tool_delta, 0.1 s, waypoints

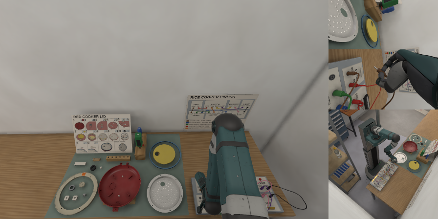R 229 877 385, 44 81 38, -47 -15 87, 1, tips 19 34 107, 19 55 109, 6 46 62. Base. Camera 1015, 0 66 75, 100 0 0

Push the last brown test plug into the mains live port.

R492520516506518520499t501511494i502490494m500500500 B500500500
